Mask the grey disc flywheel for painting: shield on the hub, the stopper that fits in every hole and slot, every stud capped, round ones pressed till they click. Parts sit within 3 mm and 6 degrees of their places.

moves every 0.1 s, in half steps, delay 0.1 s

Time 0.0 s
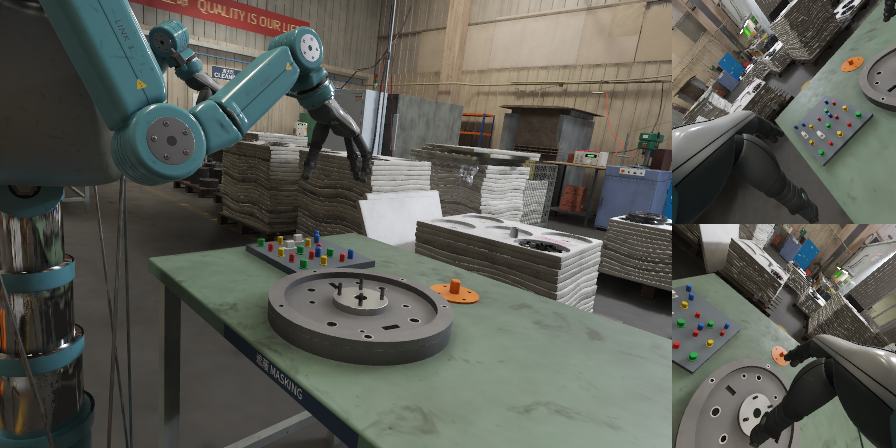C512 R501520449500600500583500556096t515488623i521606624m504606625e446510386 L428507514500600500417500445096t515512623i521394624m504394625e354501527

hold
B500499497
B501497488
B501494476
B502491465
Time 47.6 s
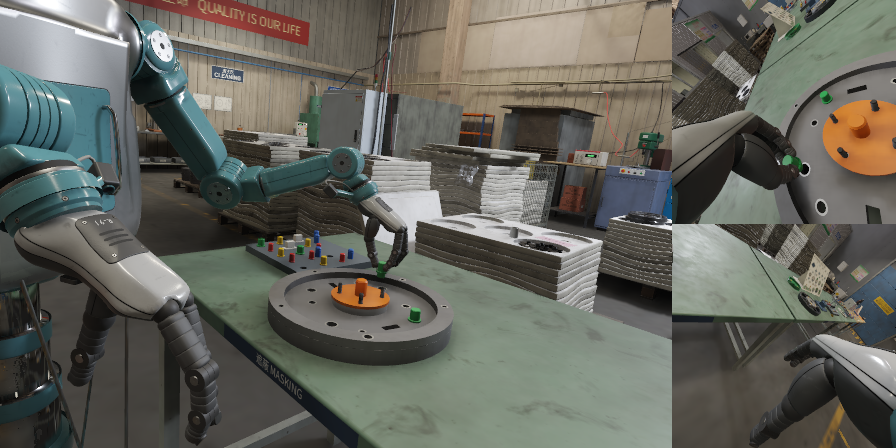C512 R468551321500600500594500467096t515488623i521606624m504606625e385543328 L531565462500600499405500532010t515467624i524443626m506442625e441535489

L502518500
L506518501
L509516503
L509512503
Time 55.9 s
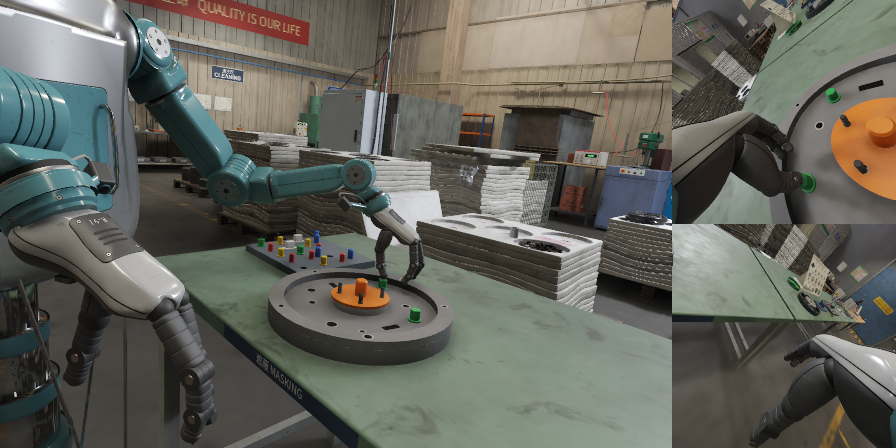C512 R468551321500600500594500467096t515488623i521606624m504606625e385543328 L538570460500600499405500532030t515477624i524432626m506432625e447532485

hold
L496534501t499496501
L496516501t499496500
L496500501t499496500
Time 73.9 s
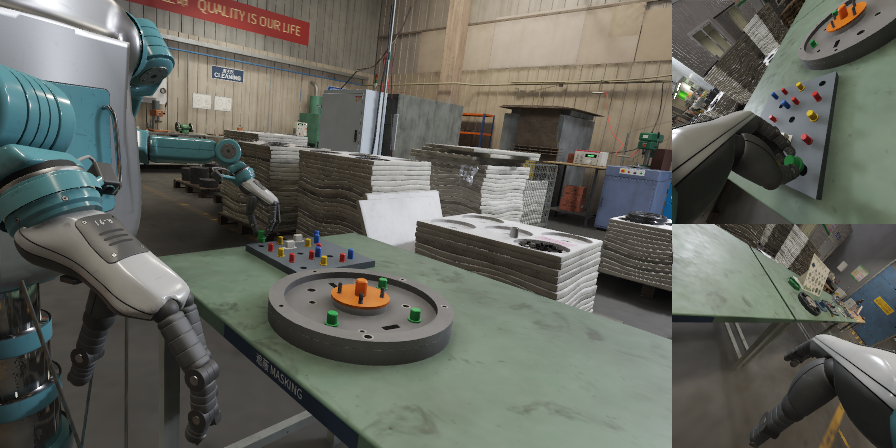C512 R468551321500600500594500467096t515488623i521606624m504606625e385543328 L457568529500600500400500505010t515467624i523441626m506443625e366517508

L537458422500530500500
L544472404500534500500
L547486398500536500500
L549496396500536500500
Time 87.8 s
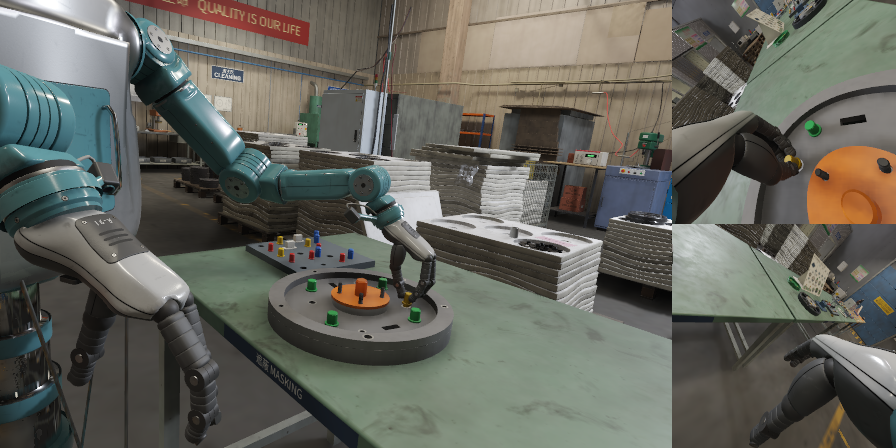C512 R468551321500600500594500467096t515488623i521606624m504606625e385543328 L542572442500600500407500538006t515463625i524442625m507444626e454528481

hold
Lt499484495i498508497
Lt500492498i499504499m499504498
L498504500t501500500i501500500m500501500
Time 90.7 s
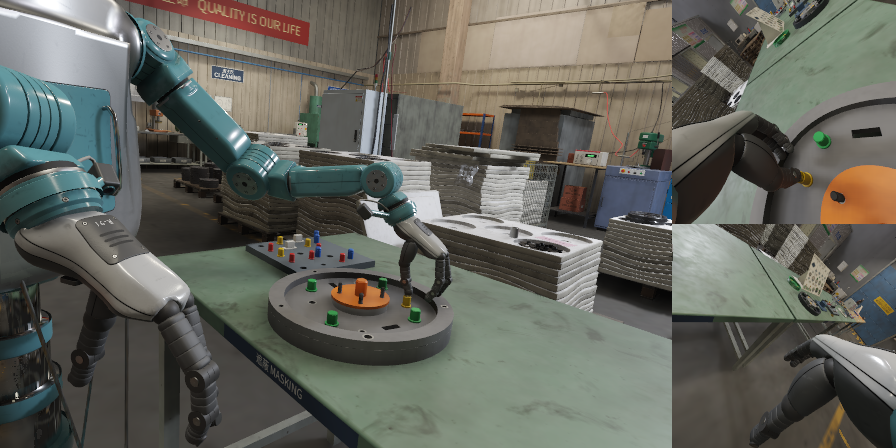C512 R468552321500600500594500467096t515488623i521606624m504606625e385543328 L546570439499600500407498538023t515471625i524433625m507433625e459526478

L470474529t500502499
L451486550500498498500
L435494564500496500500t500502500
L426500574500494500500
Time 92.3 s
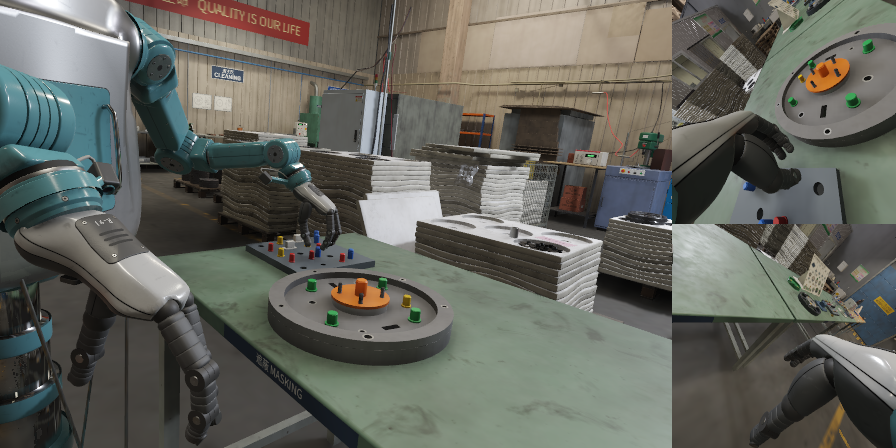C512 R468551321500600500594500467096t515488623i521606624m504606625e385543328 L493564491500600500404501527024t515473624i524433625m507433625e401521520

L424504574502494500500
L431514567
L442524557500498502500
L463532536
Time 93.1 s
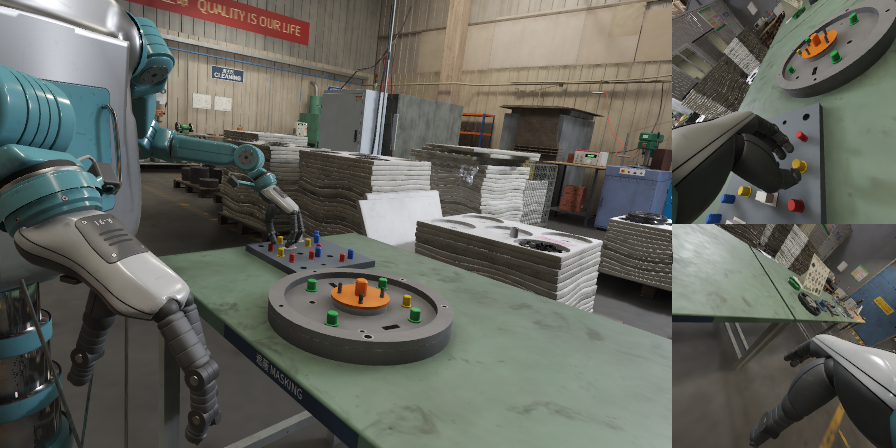C512 R468551321500600500594500467096t515488623i521606624m504606625e385543328 L472571511500600500403500523024t515473624i524433625m507433625e378514518

hold
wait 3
L502508498
L502516498
L500520498
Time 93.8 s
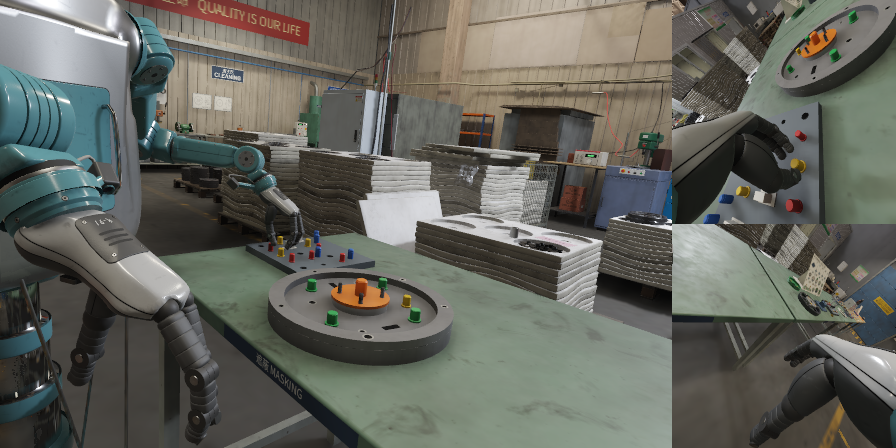C512 R468551321500600500594500467096t515488623i521606624m504606625e385543328 L472572511500600500403500523024t515473624i524433625m507433625e378515518

L500518500
L500512500
L500506500
hold
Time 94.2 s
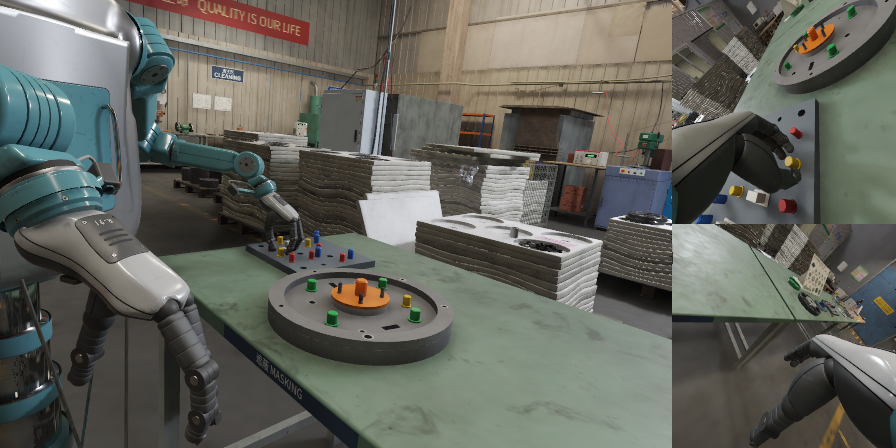C512 R468551321500600500594500467096t515488623i521606624m504606625e385543328 L472575511500600500403500523024t515473624i524433625m507433625e379516518

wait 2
Lt500495500i500505500m500505500
hold
Li500506500m500505500
Lt500496500i500506500m500505500
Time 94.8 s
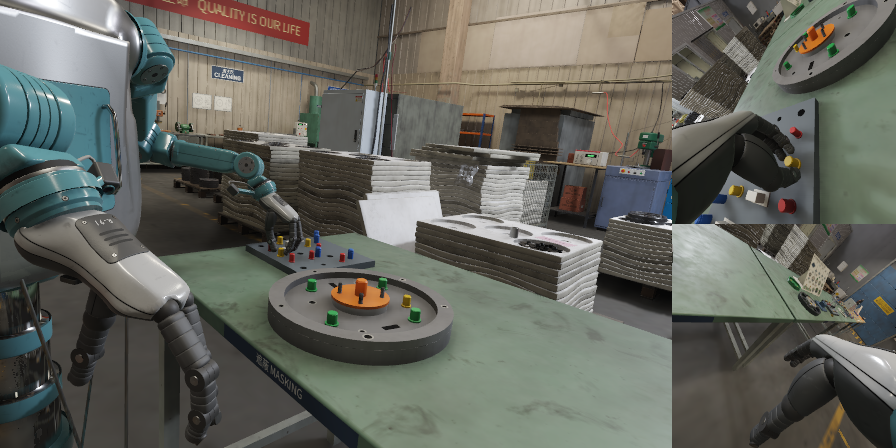C512 R468551321500600500594500467096t515488623i521606624m504606625e385543328 L472576511500600500403500523018t515469624i524437626m507437625e379516517

Lt500496500i500506500m500505500
Lt500496500i500506500m500505500
Lt500501500i499501500m500505500
Lt500497499i499503499m500502499
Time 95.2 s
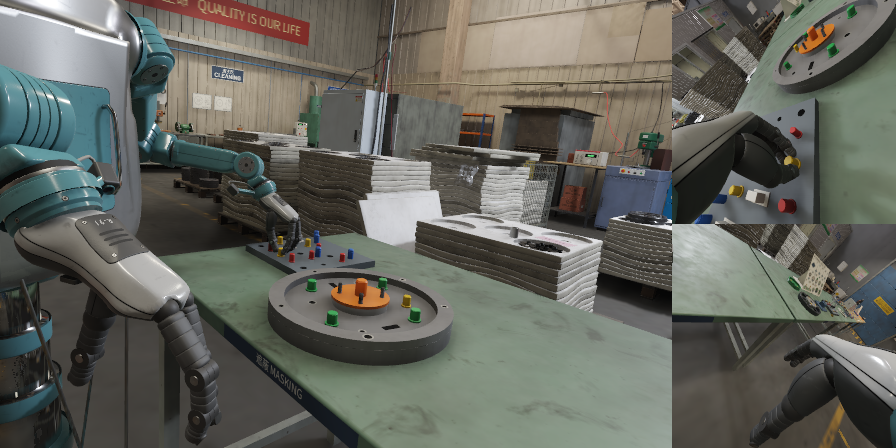C512 R468551321500600500594500467096t515488623i521606624m504606625e385543328 L472575511500600500403500523009t515466625i525443626m507442626e379516517

L500500500t501490497i499505498m499503498
Lt502484495i499507497m499505497
L500492500t501488497i499506498m499504498
L500476500t501489497m500505498
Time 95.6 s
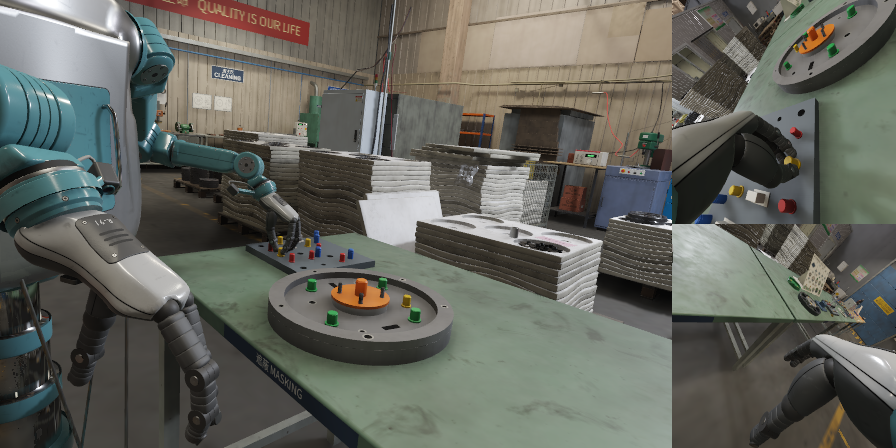C512 R468551321500600500594500467096t515488623i521606624m504606625e385543328 L472575511500600500403500523007t515465624i524444625m506443625e379516517

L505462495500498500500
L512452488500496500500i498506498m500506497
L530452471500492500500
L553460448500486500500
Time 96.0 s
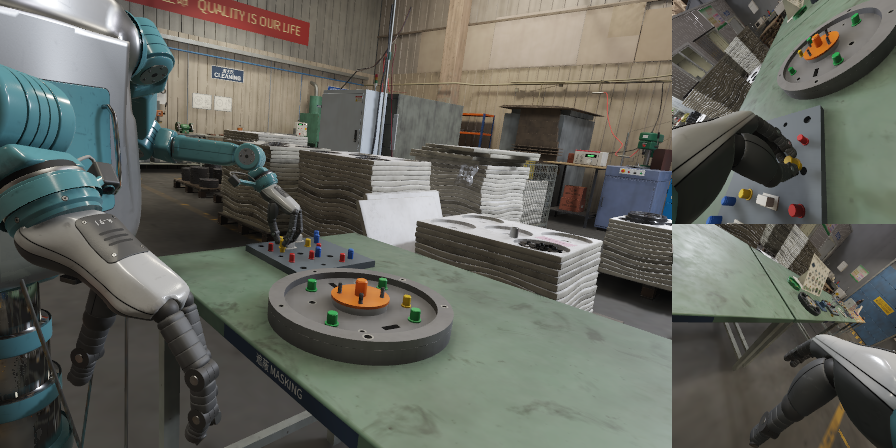C512 R468551321500600500594500467096t515488623i521606624m504606625e385543328 L474569510500600500402500522006t515465624i524444626m506443625e379514519

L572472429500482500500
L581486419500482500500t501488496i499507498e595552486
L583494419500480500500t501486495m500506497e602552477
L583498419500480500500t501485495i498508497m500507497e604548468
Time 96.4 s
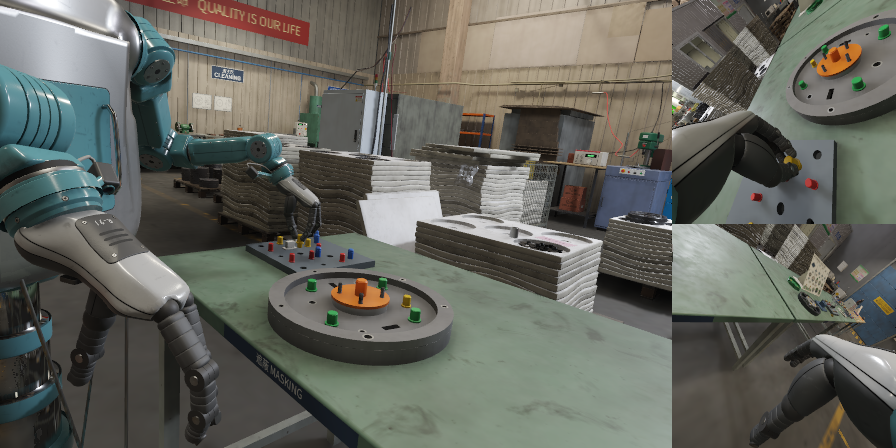C512 R468551321500600500594500467096t515488623i521606624m504606625e385543328 L487563496500600500401500511006t515465624i524444626m506443625e393522518

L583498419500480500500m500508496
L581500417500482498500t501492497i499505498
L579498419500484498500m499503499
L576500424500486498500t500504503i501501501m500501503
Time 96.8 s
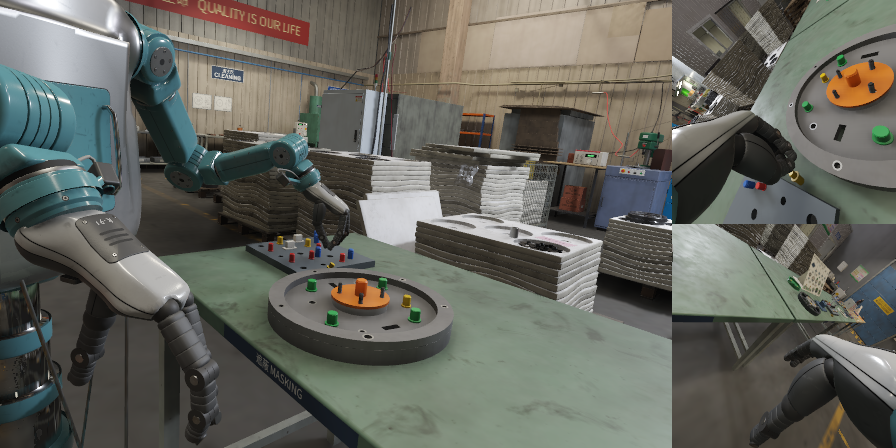C512 R468551321500600500594500467096t515488623i521606624m504606625e385543328 L504562480500600500400500497000t515456622i523448624m506448623e416531510

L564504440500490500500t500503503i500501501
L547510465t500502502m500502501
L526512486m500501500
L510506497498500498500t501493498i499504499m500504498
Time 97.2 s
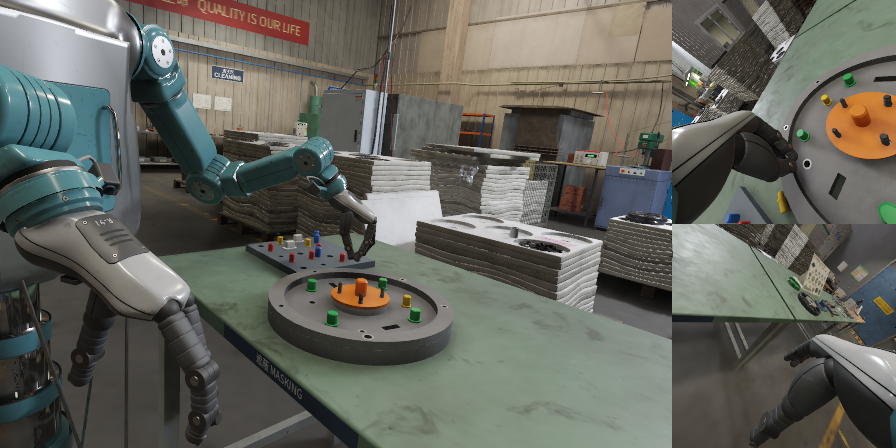C512 R468551321500600500594500467096t515488623i521606624m504606625e385543328 L517563468499600501401499489000t515459624i524449625m506449626e431534499

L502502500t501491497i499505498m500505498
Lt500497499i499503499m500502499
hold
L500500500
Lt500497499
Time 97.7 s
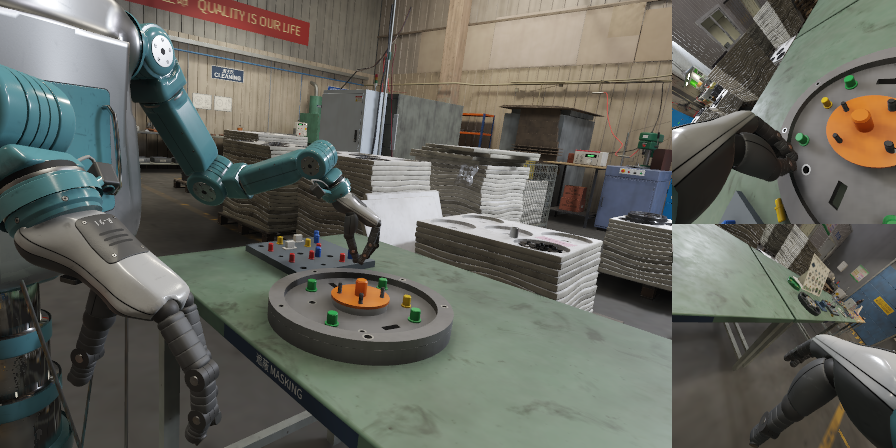C512 R468551321500600500594500467096t515488623i521606624m504606625e385543328 L519564467500600500401500489000t515458624i523450625m506450625e432535498

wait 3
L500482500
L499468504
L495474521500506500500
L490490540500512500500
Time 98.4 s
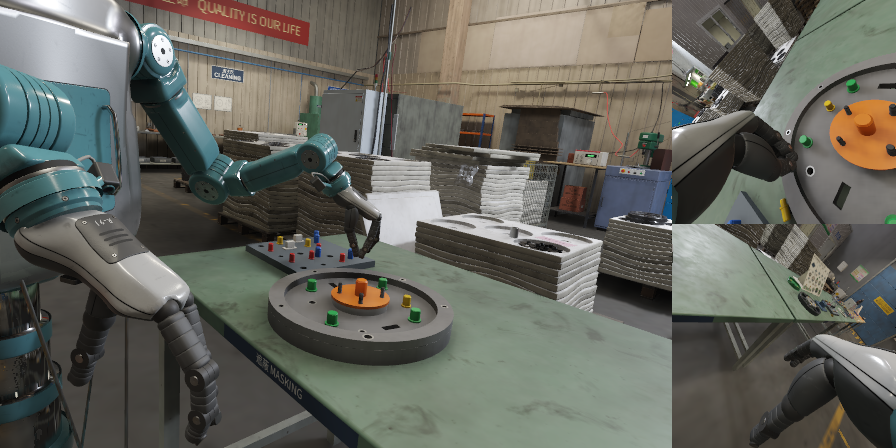C512 R468551321500600500594500467096t515488623i521606624m504606625e385543328 L518560468500600500401500490000t515458624i523450625m507450625e433534498

L483500565500522500500
L480502580500530500500
L477500586500534500500
L478498584500532500500
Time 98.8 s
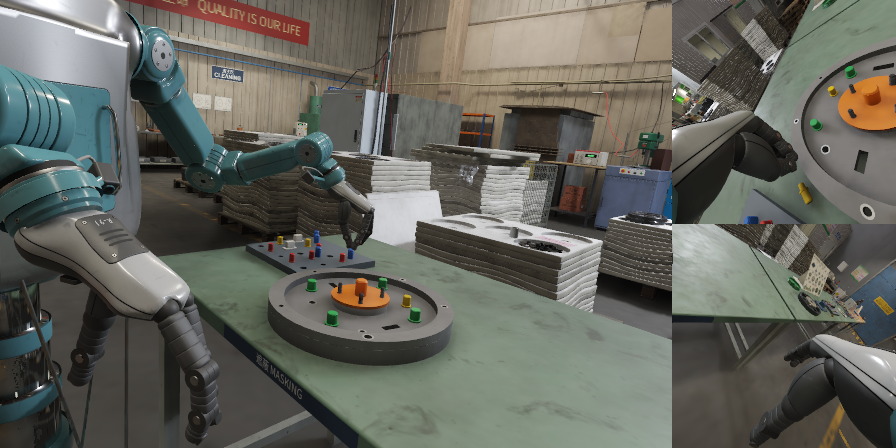C512 R468551322500600500594500467096t515488623i521606624m504606625e385543328 L515560482500600500400500507000t515458624i523450625m507450625e426529509

L484498569500524500500
L487500550500516500500
L494504527
L498510510
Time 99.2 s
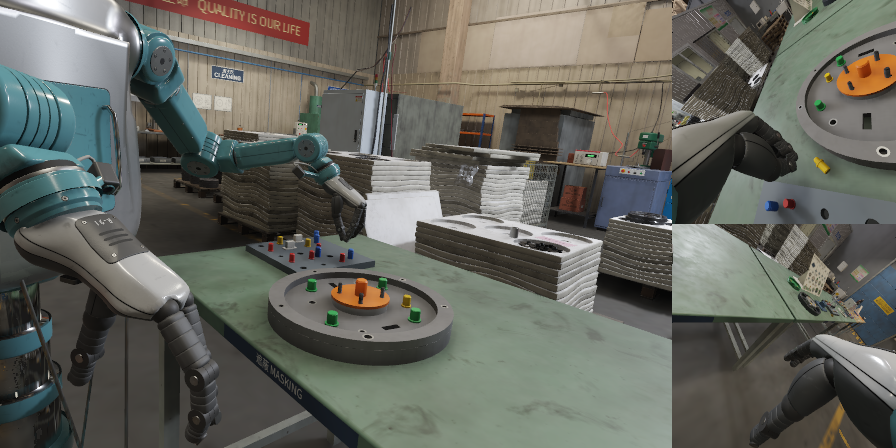C512 R468551321500600500594500467096t515488623i521606624m504606625e385543328 L511560494500600500403501522000t515458624i523450625m506450625e419522518

hold
hold
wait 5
Lt500498499i500499500m500502499
Lt500510502i503485503m499507493
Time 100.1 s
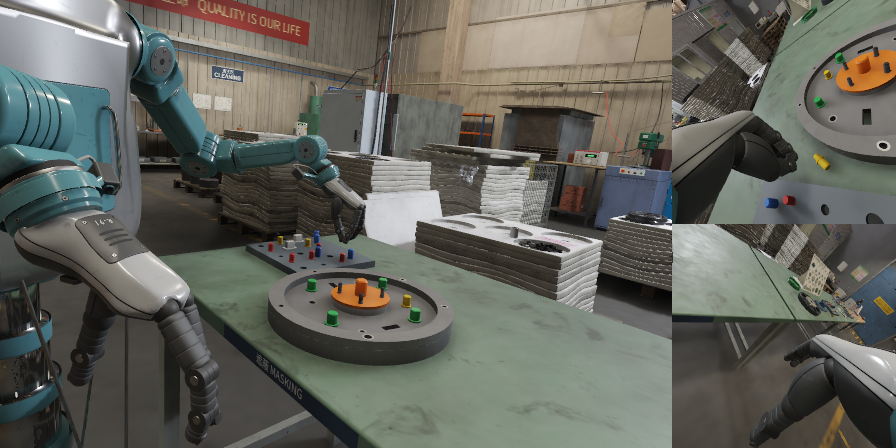C512 R468551321500600500594500467096t515488623i521606624m504606625e385543328 L511561495500600500403500522000t515458624i523450625m507450625e419522518

Lt500523504i498465504m498513476
Lt498539502i495458501m499510460
Lt500543498i493463497m500501460
Lt500532495i495477495m501494474
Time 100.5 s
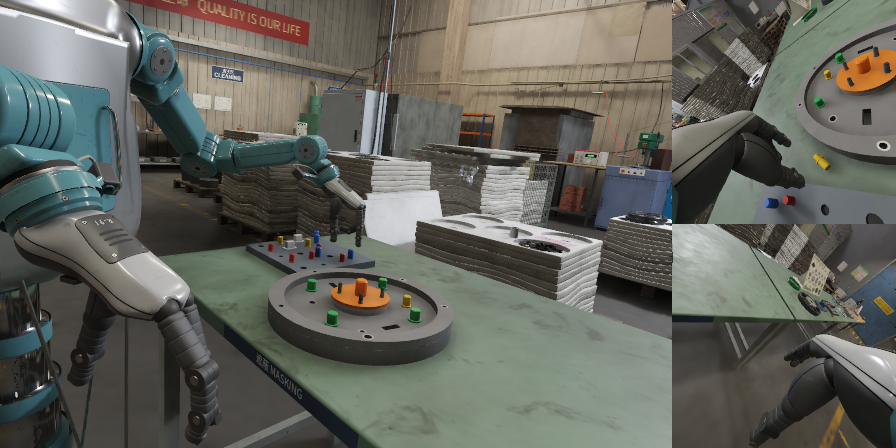C512 R468551321500600500594500467096t515488623i521606624m504606625e385543328 L511561495500600500403500522034t514487628i521412629m505463593e419522518

Lt501519496i495487496m501495489
hold
Lm501499499
hold
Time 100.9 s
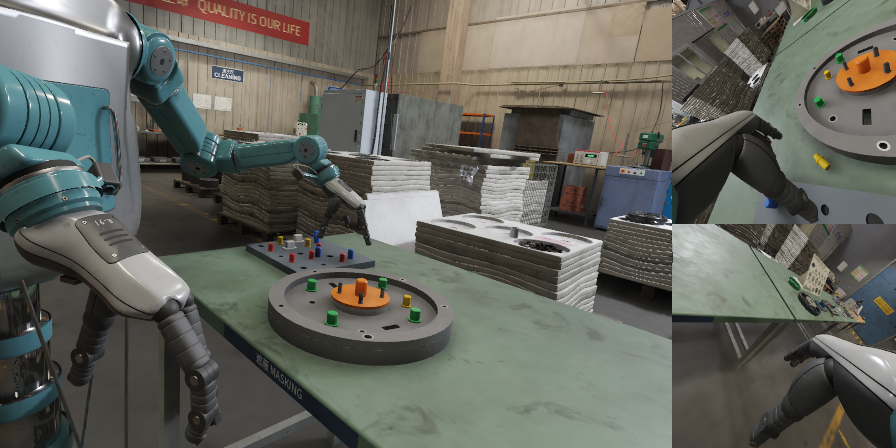C512 R468551321500600500594500467096t515488623i521606624m504606625e385543328 L511561495500600500403500522071t515512623i516395624m506457575e419522518

L503504491500498500500t500495501i500506501
L507512477500492500500t500489502i500511502
L507530469500484500500t500485501i500511501
L508554471500476500500t500487500i500512500
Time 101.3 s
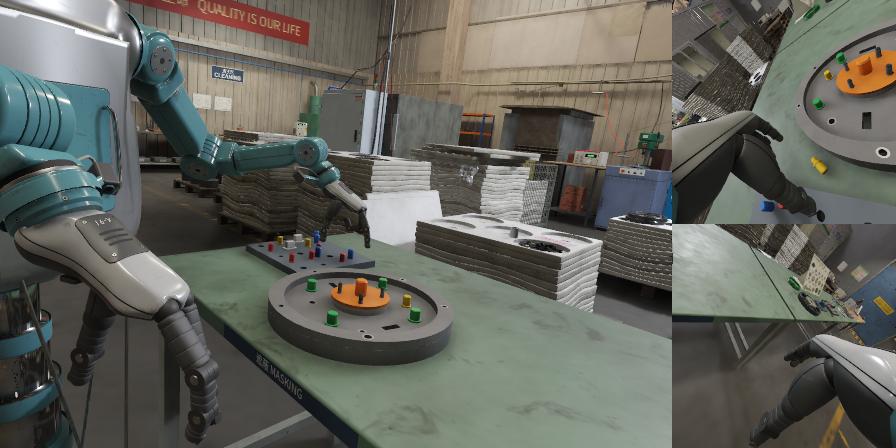C512 R468551322500600500594500467096t515488623i521606624m504606625e385543328 L512563492500600500402500519061t515505625i515403625m507456574e419523517

L505564481500476500500t500490500i500512500
L503556491500482500500t500490500i500512500
L499536496t500487500i500512500
L500516498500496500500t500497500i500502500
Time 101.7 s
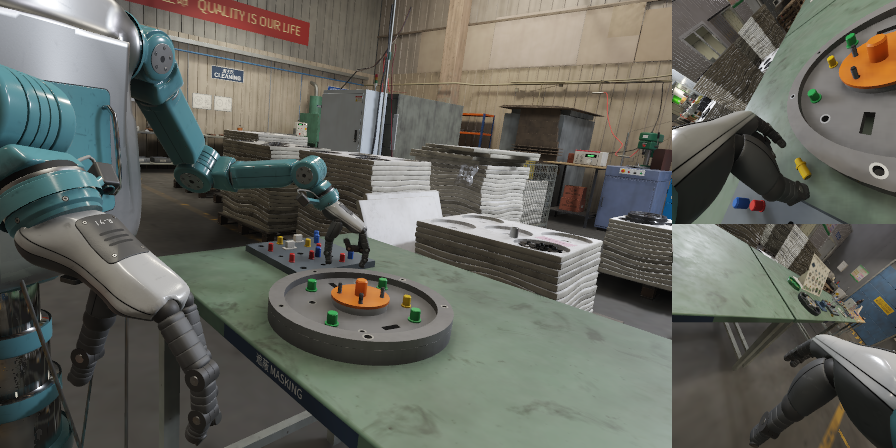C512 R468551321500600500594500467096t515488623i521606624m504606625e385543328 L513574489500600500400500504039t515491625i515417625m507456574e419530510

L500504500t500493499i500506499m500500498
Lt500499500i500504500m499500500
Lt500497500
Lt500501500i500500501m500500501
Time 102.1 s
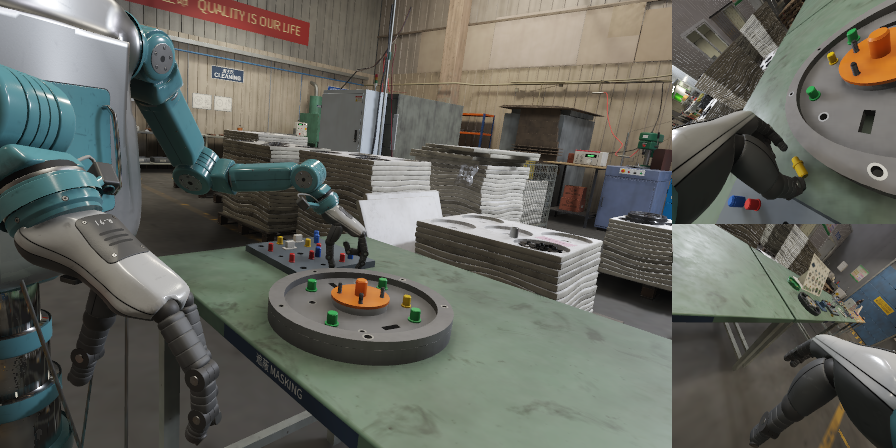C512 R468551321500600500594500467096t515488623i521606624m504606625e385543328 L513575489500600500400500503029t515484624i516424625m506456574e419531509

Lt500493499i500506499m500500499
Lt500498500i500501500m501500500
Lt500496500i500504500
Lt500501500i500498500m500500501
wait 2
L500508500
L500516500
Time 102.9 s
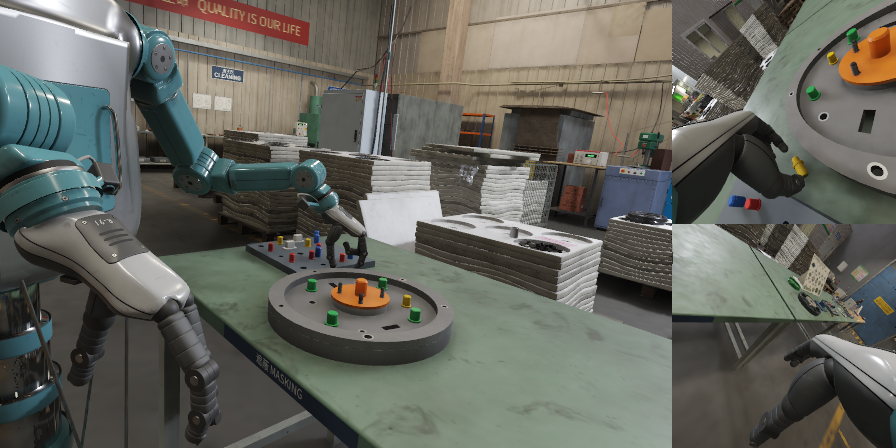C512 R468551321500600500594500467096t515488623i521606624m504606625e385543328 L513575489500600500400500503025t515481624i516426625m506456574e419531509

L500520500
L500520500
L500520500502500498500
L498520500
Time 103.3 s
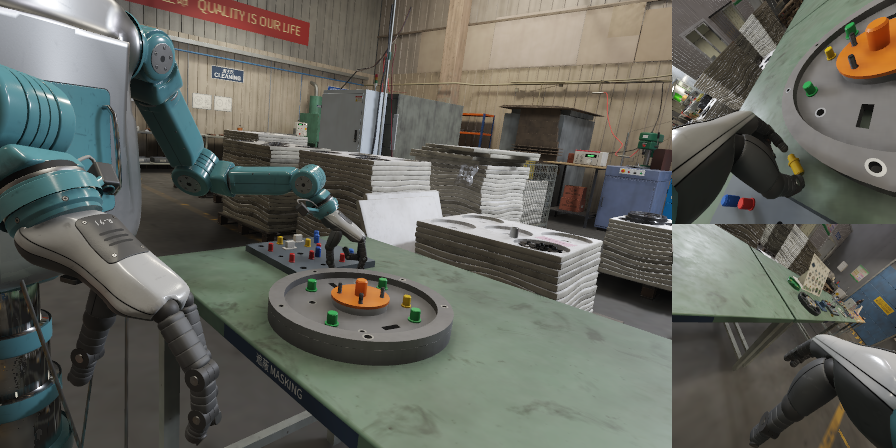C512 R468551321500600500594500467096t515488623i521606624m504606625e385543328 L513579489500600500400500503026t515482624i516425625m506456574e419532508

L498514500500500500500
hold
hold
Lt500498500i500501500
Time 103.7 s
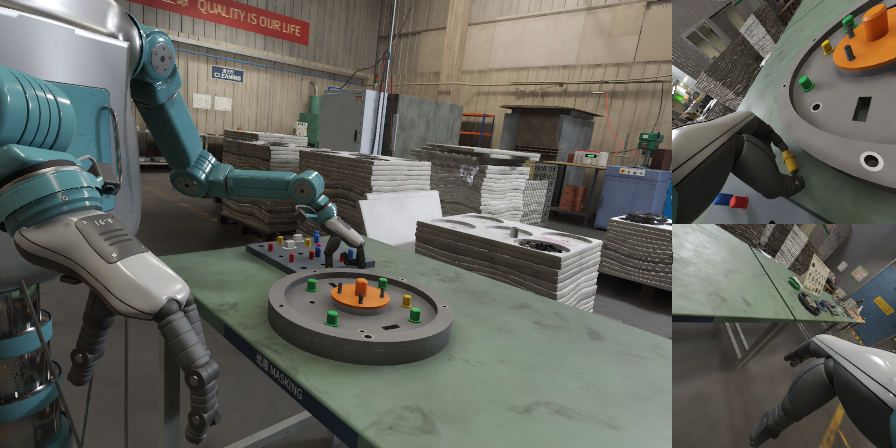C512 R468551321500600500594500467096t515488623i521606624m504606625e385543328 L513582489500600500400500503026t515481624i516426625m506456574e418532507

Lt500496500i500503500
Lt500496500
Lt500496500i500504500
Lt500497500
Lt500497500i500503500
Lt500497500i500503500
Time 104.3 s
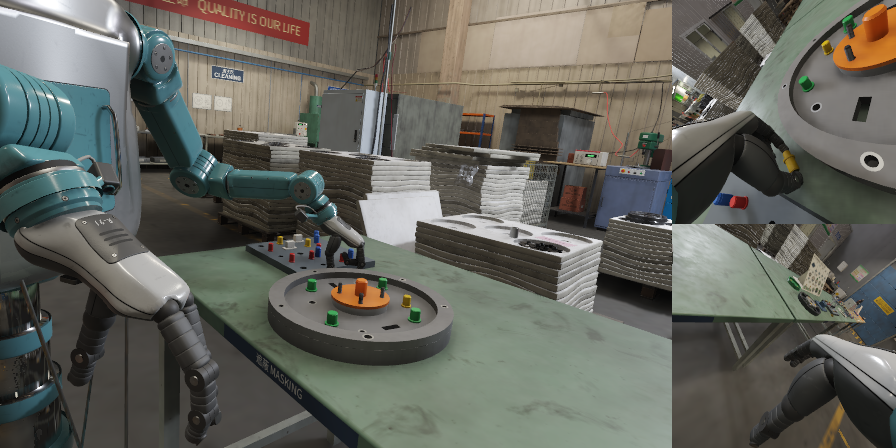C512 R468551321500600500594500467096t515488623i521606624m504606625e385543328 L513582489500600500400500503019t515477624i516429625m506456574e418532507

Li499503500
Lt499500500i499500500
Lt500496499i500504499m500500499
Lt500492498i501508498m500500497
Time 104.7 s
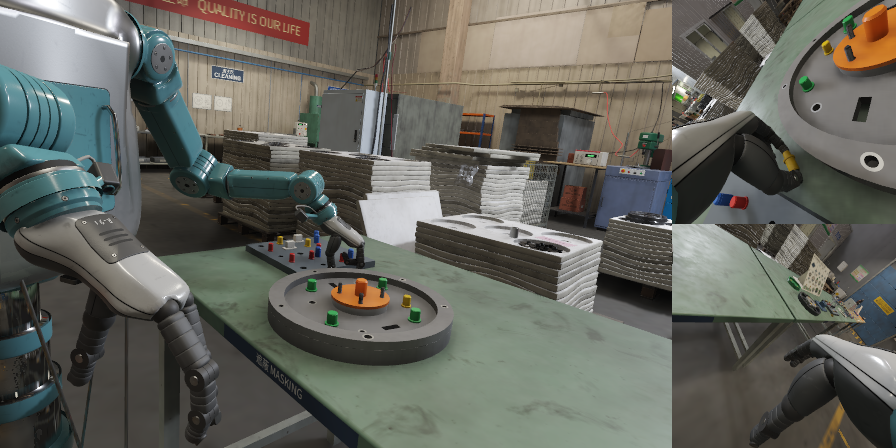C512 R468551321500600500594500467096t515488623i521606624m504606625e385543328 L513582489500600500400500503017t515476624i515430625m506456574e418532507

Lt501491498i502509498
Lt500491498i501509498m500500497
Li501509498m500500497
Lt501491498m500500497
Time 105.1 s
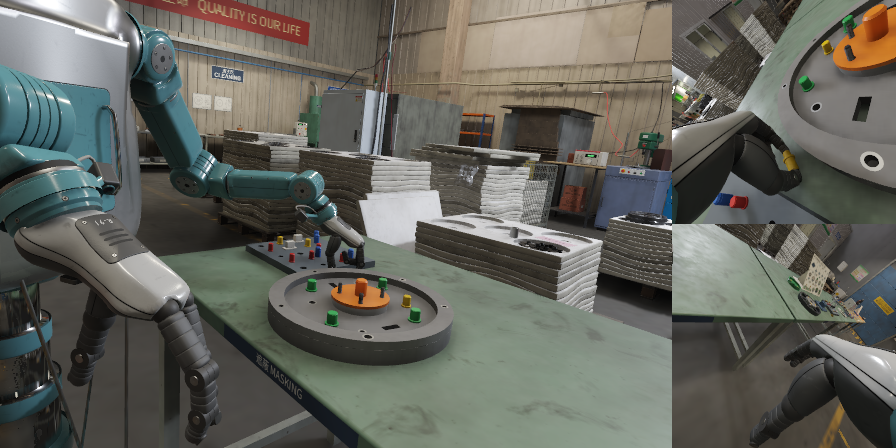C512 R468551321500600500594500467096t515488623i521606624m504606625e385543328 L513582489500600500400500503015t515474624i516431625m506456571e418532507

Lm500500497
hold
L500496500m500500497
L500492500
